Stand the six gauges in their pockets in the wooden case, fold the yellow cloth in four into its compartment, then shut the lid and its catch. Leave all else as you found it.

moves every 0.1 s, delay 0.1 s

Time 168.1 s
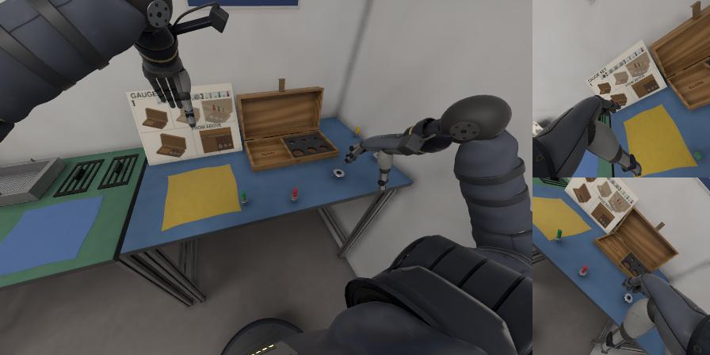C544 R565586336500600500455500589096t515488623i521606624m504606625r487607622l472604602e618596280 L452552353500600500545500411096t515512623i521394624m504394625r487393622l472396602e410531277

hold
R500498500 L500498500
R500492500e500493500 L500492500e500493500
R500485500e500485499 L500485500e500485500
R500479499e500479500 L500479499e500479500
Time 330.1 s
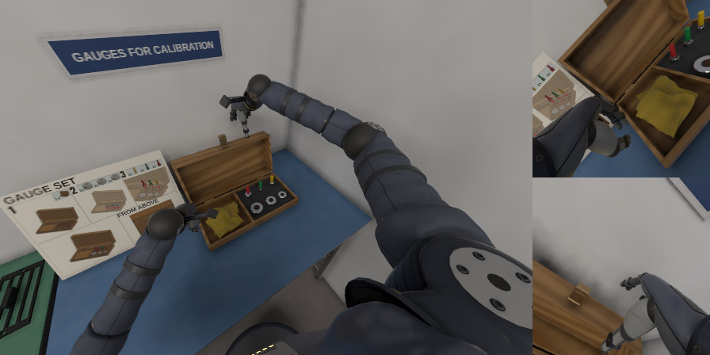C544 R474591409490598515447482583096t515488623i524605625m506606625r490540566l478539559e559565340 L439646335499600502535502406012t515467624i523439625m506440625r490460566l478461560e417627242

L512522536499486499500t501489497i499506499m499506498r500500497l501500497
L509521527499490500500t500501500i500499500m500499500r500500501l501500500
L505520515500494500500t500504501r500500501
L501519506l500500502
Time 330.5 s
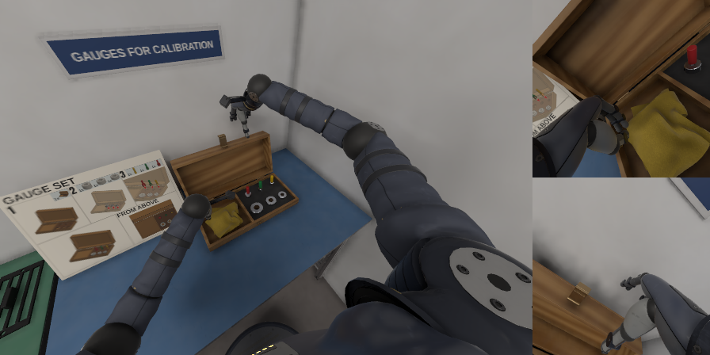C544 R473591409490598515447482583096t515488623i524605625m506606625r490540566l478539559e559565340 L443654347500600499549500413006t516463623i523442625m506442624r490460565l479461558e425625251

L499516500
L499510500
L499505504
L498502507
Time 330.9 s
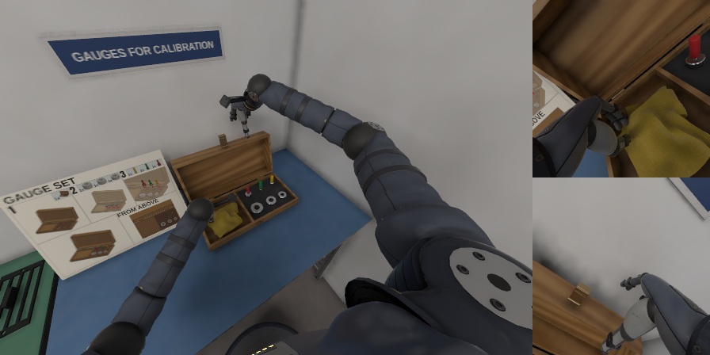C544 R474591409490598515447482583096t515488623i524605625m506606625r490540566l478539559e559565341 L443660348500600500549500413013t515468624i524439625m506439625r490460566l479461560e427626252

L496502509
L495502510
L495502510
L496499509
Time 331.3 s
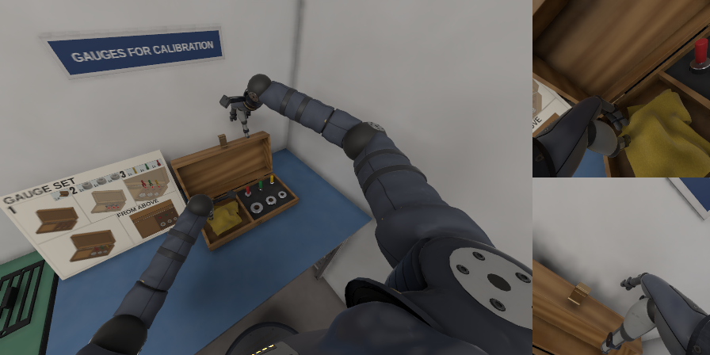C544 R473591409490598515447482583096t515488623i524605625m506606625r490540566l478539559e559565341 L442660352500600500549500413014t515468624i524439625m506439625r490460566l479461560e427624255

L497489506
L498478501
L499473489501503501500
L497474478501507501500e481503486
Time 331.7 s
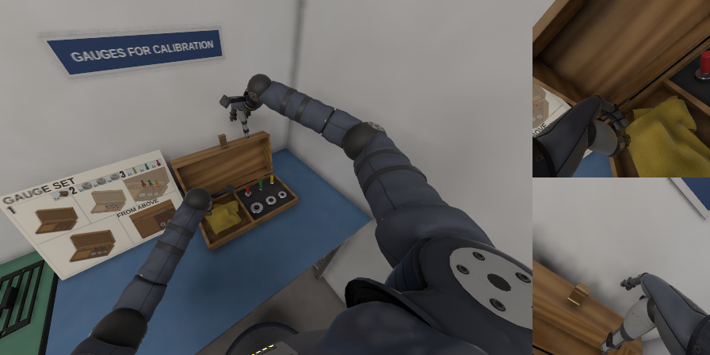C544 R474591409490598515447482583096t515488623i524605625m506606625r490540566l478539559e559565340 L441652352500600501548501412014t515468624i524439625m506439625r490460566l479461560e426622255

L495476466501511501500
L493477458502514501500e465505468
L491480453502515501500e461503462
L489483451502515500500e463501459
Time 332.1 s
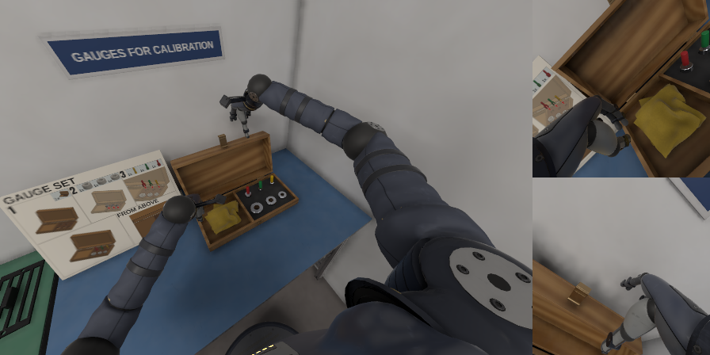C544 R473591409490598515447482583096t515488623i524605625m506606625r490540566l478539559e559565340 L439643338498600504534504406014t515468624i524439625m506439625r490460566l479461560e417624247

L488486450502515500500
L485489450502514500500
L484491451501514500500
L484493453501514500500
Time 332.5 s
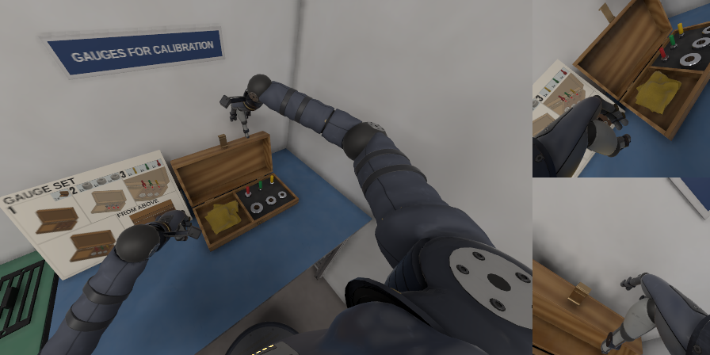C544 R474591409490598515447482583096t515488623i524605625m506606625r490540566l478539559e559565340 L433638318499600508513508401014t515468624i524439625m506439625r490460566l479461560e402624228

L486494460501512500500
L489495469501509500500
L494497482
hold
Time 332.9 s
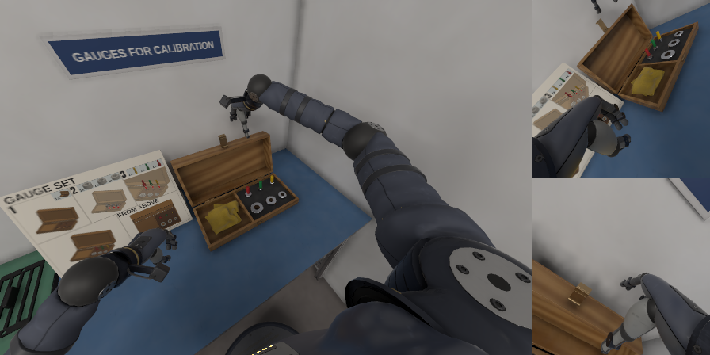C544 R474591409490598515446482583096t515488623i524605625m506606625r490540566l478539559e559565341 L428635302500599510498510401014t515468624i524439625m506439625r490460566l479461560e390618207

hold
hold
L500500500500501500500
hold
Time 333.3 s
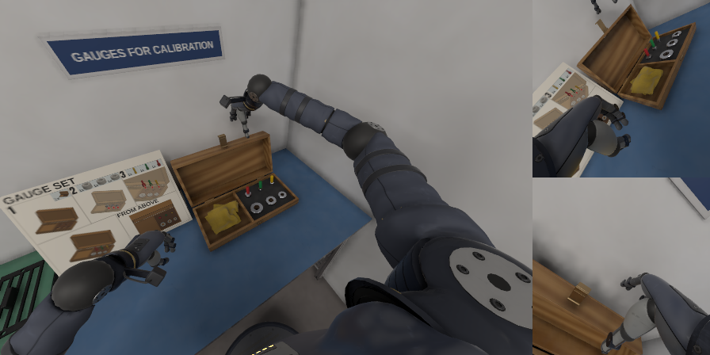C544 R474591409490598515447482583096t515488623i524605625m506606625r490540566l478539559e559565340 L428635302500600510497510401014t515468624i524439625m506439625r490460566l479461560e390618207

hold
Ri499501500r500499505l501499501
Ri498501500m499500500r499501525l502497513
Rm498500500r497526550l499509538
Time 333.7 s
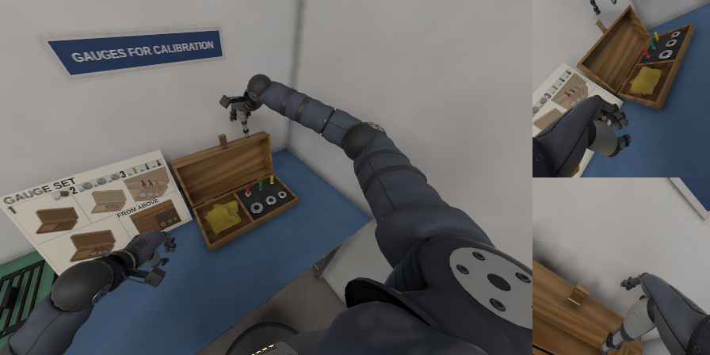C544 R474591409490598515447482583096t515488623i523605624m506606625r490538574l479538563e559565340 L428635302500599510497510401014t515468624i524439625m506439625r490460566l479461560e390617207

Ri498500500r497558549l493541547
Rr498559530l491562530
Rr500543506l494554506
Rr500516498l499527495
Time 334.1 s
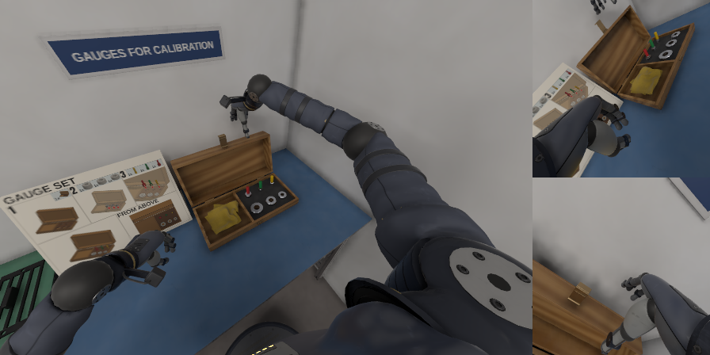C544 R474591409490598515447482583096t515488623i521605624m504606625r487599623l471593607e559565340 L428635302500599510497510401014t515468624i524439625m506439625r490460566l479461560e390617207

Rr500508498l501511495
R500508500499500499500
R500522499498500498500l500503498
R501536498496500497500
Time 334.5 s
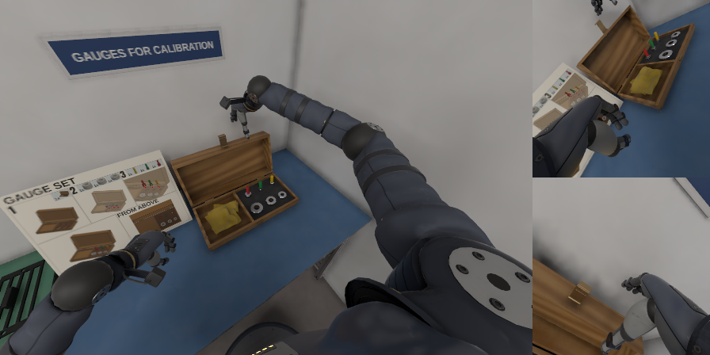C544 R474595409492599513446484583096t515488623i521605624m504606625r487606621l473603603e558567341 L428635302500599510497510401014t515468624i524439625m506439625r490460566l479461560e390617207

R501542499496500497500
R503541496496500498500
R507536489497501499500
R512524481e520507496
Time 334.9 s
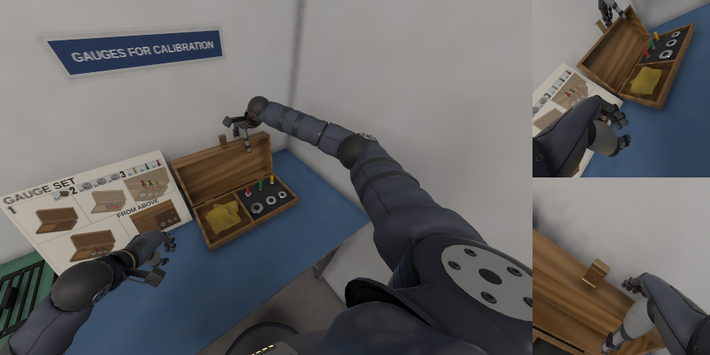C544 R475611407495600508446490584096t515488623i521605624m504606625r487606621l473602604e558572340 L428635302500599510497510401014t515468624i524439625m506439625r490460566l479461560e390617207

R517508474e530501494
R522504467
R524506465i501489504
R524513465i501487505r501496502
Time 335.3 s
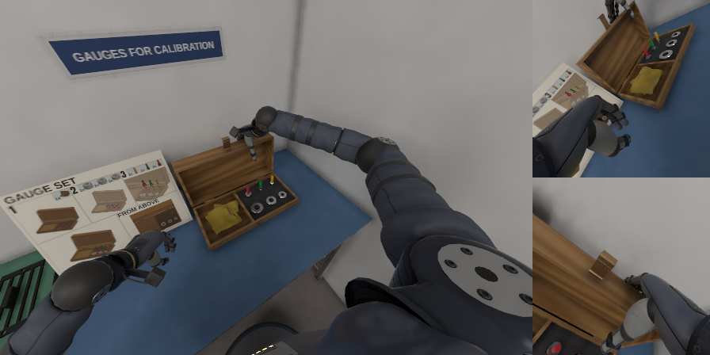C544 R482611396492599511447487584096t515488623i521615620m504609625r487610620l473602603e572573337 L428635302500599510497510401014t515468624i524439625m506439625r490460566l479461560e390617207

R523520466i501484506m500497500
R522529468497499498500i500483506m500496500r500495502l499503499
R519534472499499500500i500486505r500497501l498501499
R517525476504500503500i500500501r500500499l499502499
